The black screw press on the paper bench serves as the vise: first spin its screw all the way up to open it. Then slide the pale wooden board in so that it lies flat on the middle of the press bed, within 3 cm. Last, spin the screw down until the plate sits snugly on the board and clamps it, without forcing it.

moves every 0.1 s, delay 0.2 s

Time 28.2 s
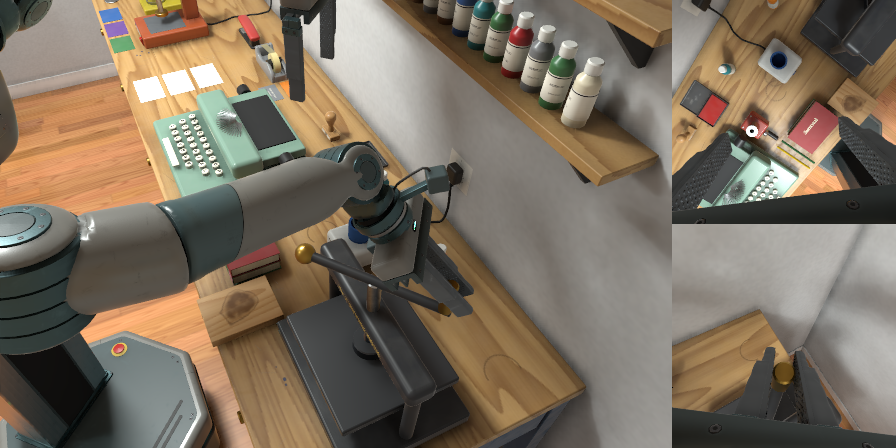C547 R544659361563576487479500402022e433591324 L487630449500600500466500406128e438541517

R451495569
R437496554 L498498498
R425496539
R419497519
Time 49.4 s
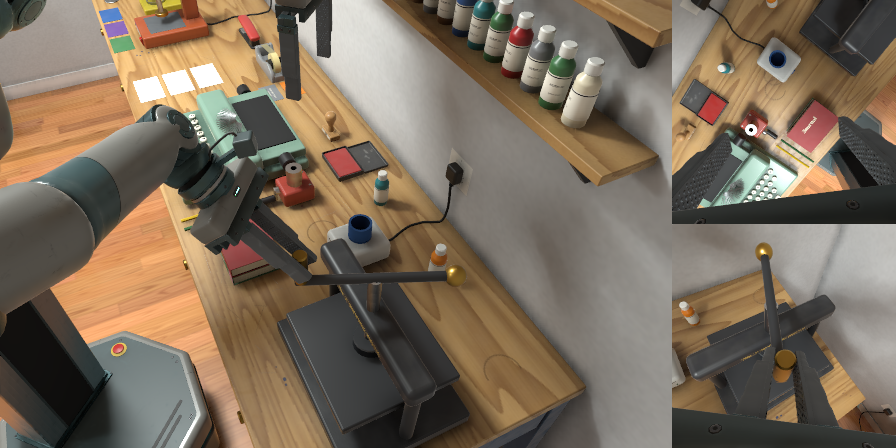C547 R488657373564576485478500403022e427578306 L485629449500600500466500406128e438541516

R560502548 L498499497
R567501533
R573500514
R576500497500499499505 L498498499
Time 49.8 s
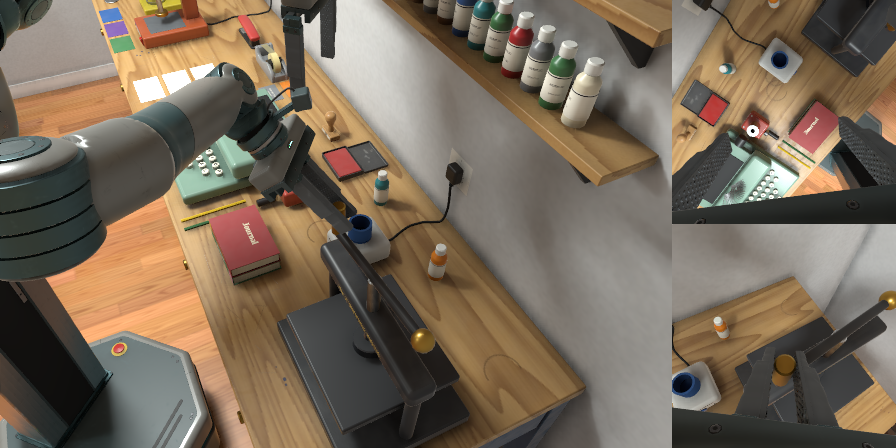C547 R504658391563576485478500403022e432580323 L487630450500600500466500406128e438540516

R574500477
R568500459
R555500443
R540500430
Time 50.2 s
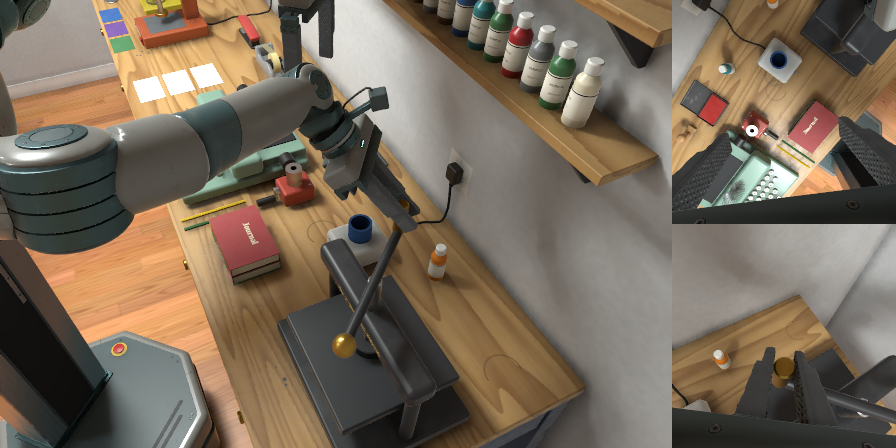C547 R532659388563577486478500402022e434588336 L486630449500600500466500406128e438540516

R521500421 L498499498
R502500416
R480500418
R461499424 L496497498
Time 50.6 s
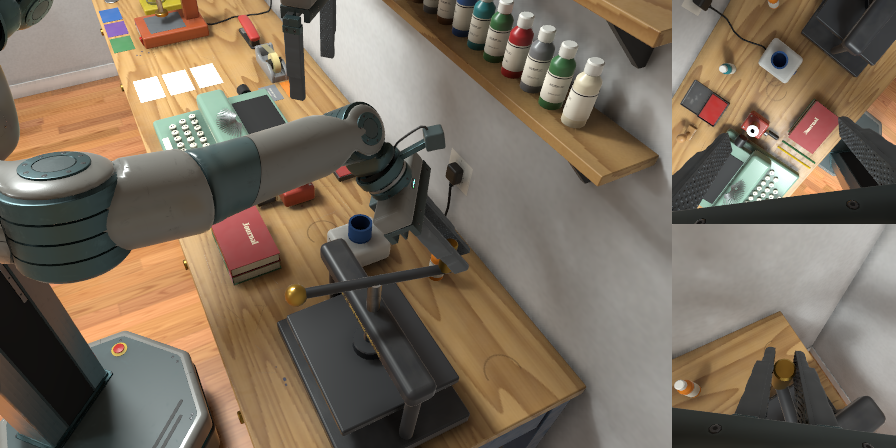C547 R544659365564576486478500402021e433590324 L487630450500600500466500406128e438540516

R444499437500499500500
R432500452
R424500471 L498499501
R419500489
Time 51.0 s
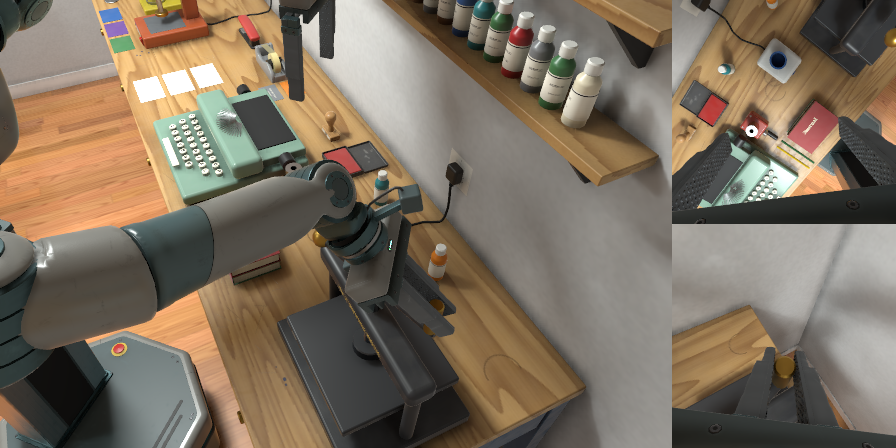C547 R532660344565575486478500402022e427586302 L486630449500600500466500406128e438540516

R419501509
R423501527
R434501545
R447501559
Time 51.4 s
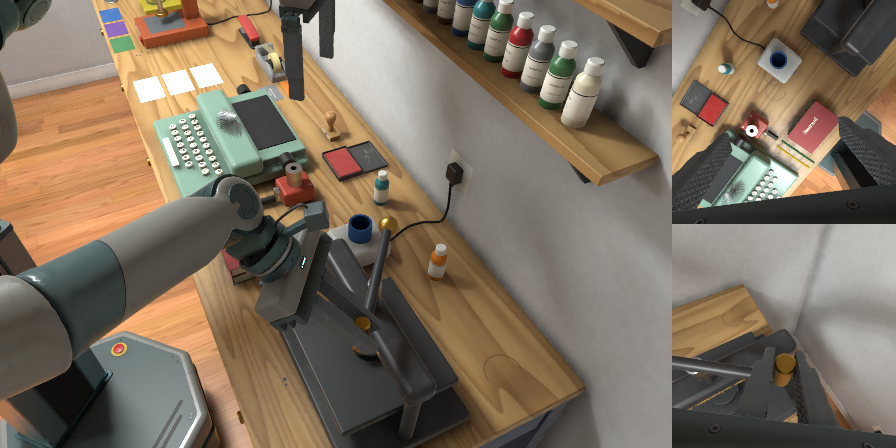C547 R503660342565575486479500402022e416582283 L486630449500600500466500406128e438540517

R465501565
R481501566
R494500556
R502500542 L500500501
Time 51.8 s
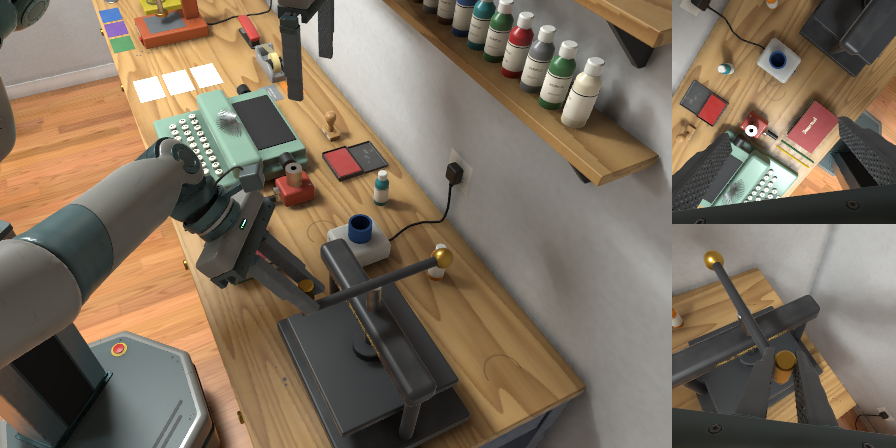C547 R488661361564575485478500403022e422583294 L486630449500600500466500406128e438540516

R503500525
hold
hold
R499499500 L497499498
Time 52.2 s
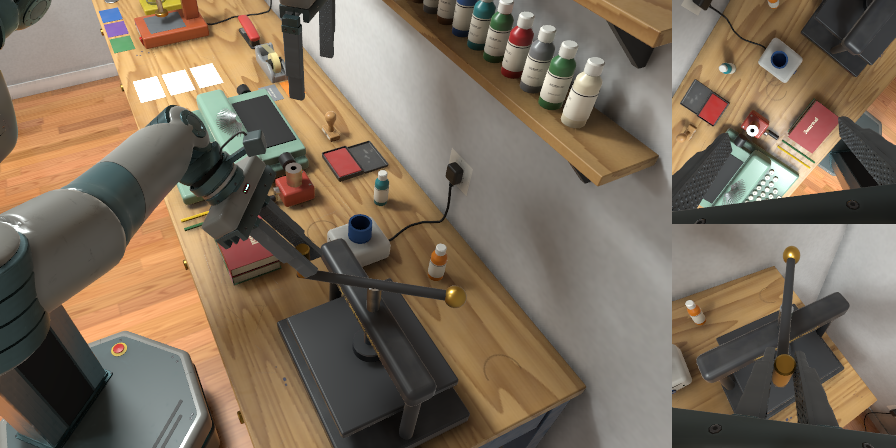C547 R488661372564575486478500402022e427584303 L486630450500600500466500406128e438540516

L498499499
hold
R500499505
R503500514
R510500527
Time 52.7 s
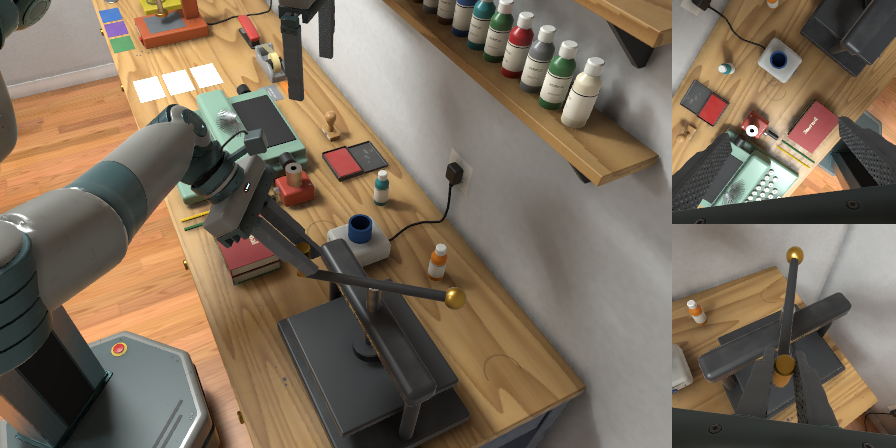C547 R488661372564575486479500402022e427584303 L486630449500600500466500406128e438540516

R519500540
R533500547
R549501549
R563501540
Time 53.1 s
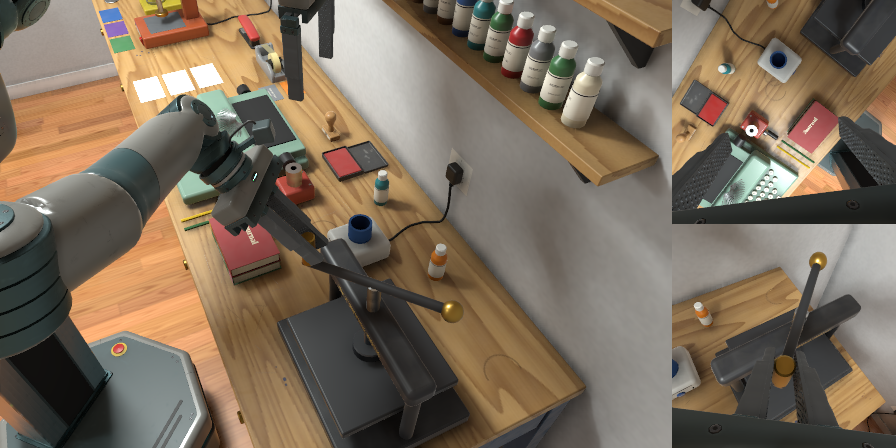C547 R493661381564575485478500402022e431585315 L486630449500600500466500406128e438540516

R574501525
R578500504
R577500483
R571500464
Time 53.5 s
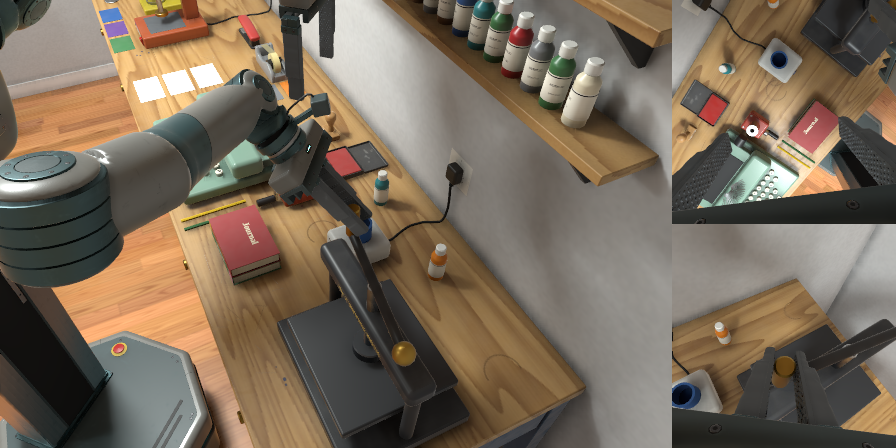C547 R511662393563576486478500402022e433588328 L486630450500600500466500406128e438540516

R561500446
R545500431
R527500419
R506500413
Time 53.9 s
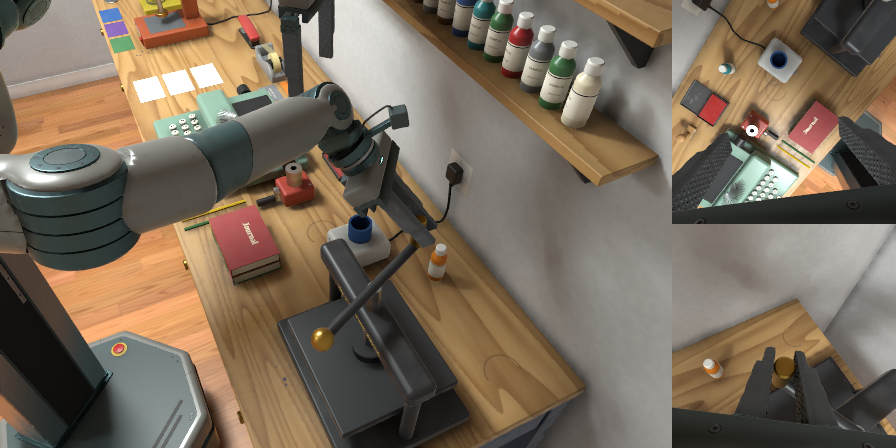C547 R538663383563576486479500402022e434594334 L486630450500600500466500406128e438540516

R483500412
R462500420 L496497497
R443500431
R430500449e467492422
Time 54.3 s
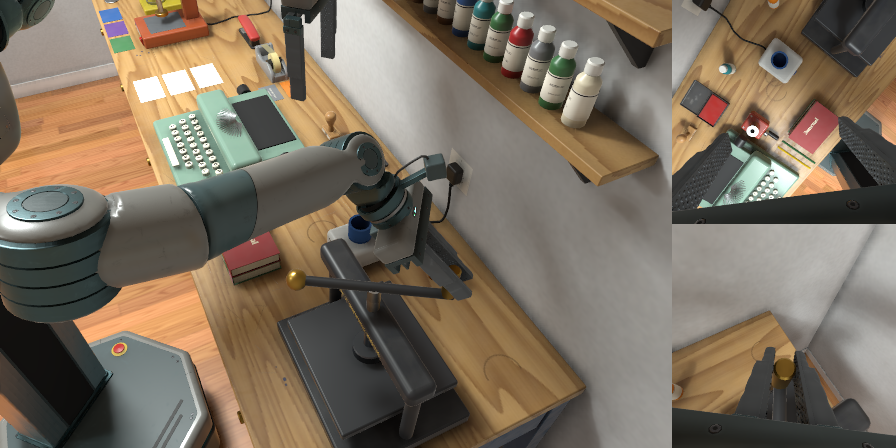C547 R542663355565575486478500402022e430592310 L487630449500600500466500406128e438540516

R421500468
R418501489 L499499501
R416501509
R421501529
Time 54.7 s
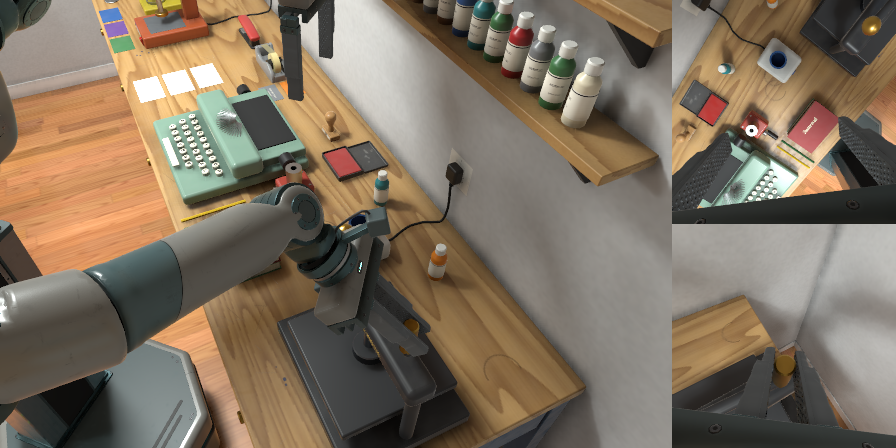C547 R522663340565575486479500402022e421589290 L486630449500600500466500406128e438540517

R430501548
R446501564
R464501578
R486501585
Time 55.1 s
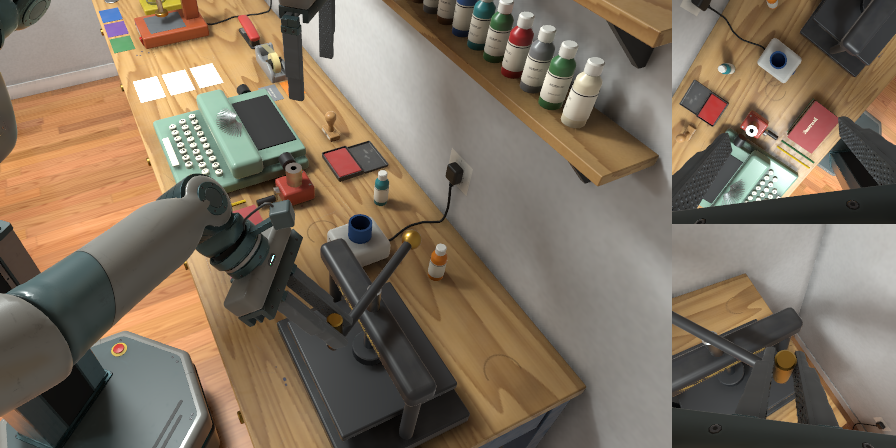C547 R496664346565574485478500402022e417589283 L486630449500600500466500406128e438540517

R508501587 L501501502
R529501581
R547501570
R560501554 L499499498
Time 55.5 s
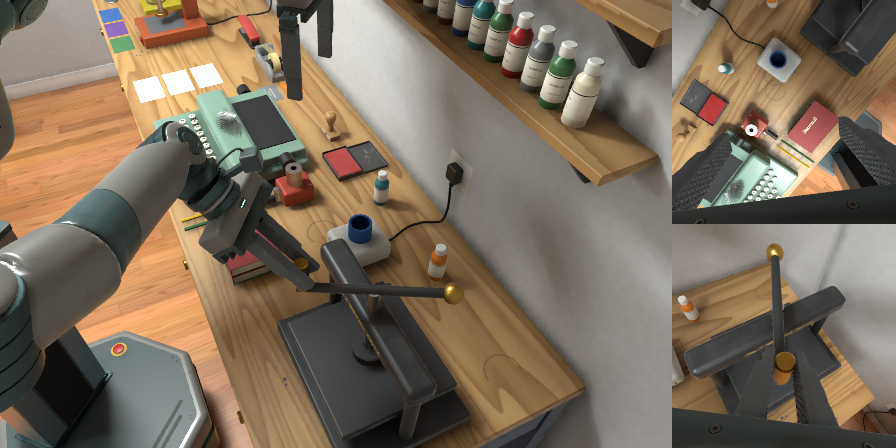C547 R489665375564575486478500402022e429591309 L486630449500600500466500406128e438540516

R570501536
R576500516 L497498498
R578500496
R575500476
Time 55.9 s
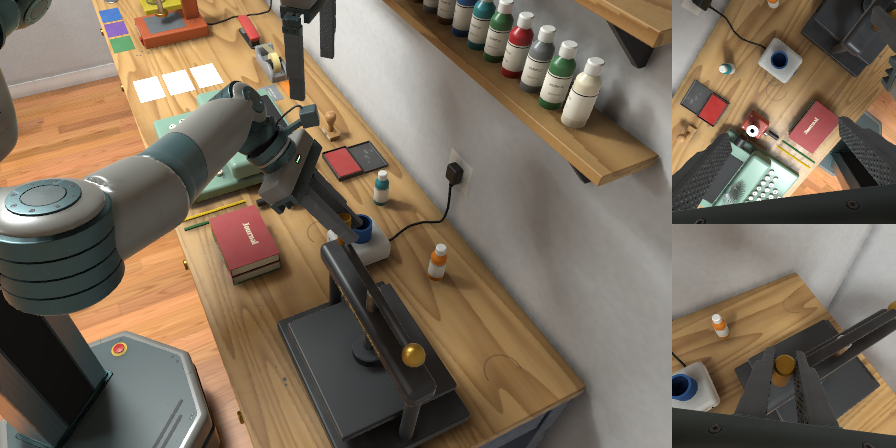C547 R507665392563576485478500403022e433593326 L487630449500600500466500406128e438540516

R568500457 L499499500
R555500440
R539500427
R518500418
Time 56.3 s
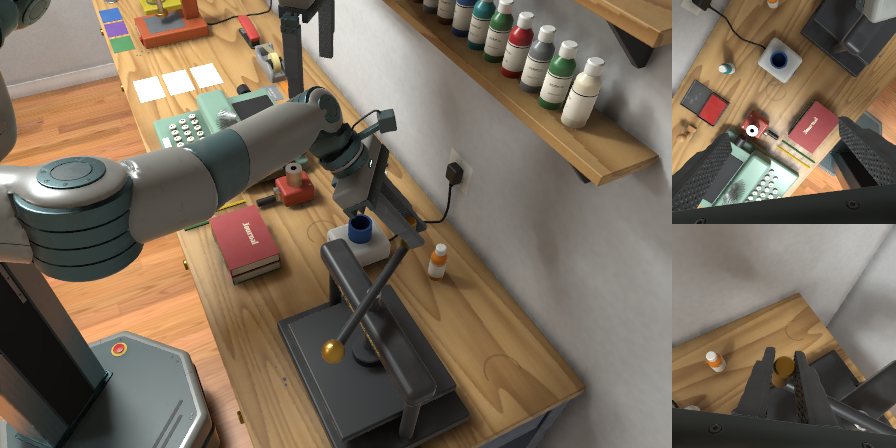C547 R536666386563576486479500402022e434598334 L486630450500600500466500406128e438540516

R496500413
R476500419 L496498498
R462500432e479498426
R458500450e480498440
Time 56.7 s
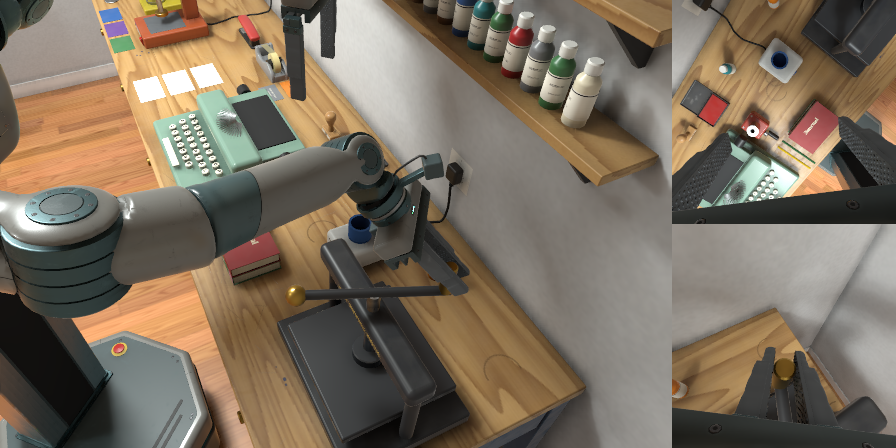C547 R543667360564575486478500402022e431597315 L487630450500600500466500406128e438540516

R459500466 L498499501
R465499479
R471499486
R478499491 L499499499
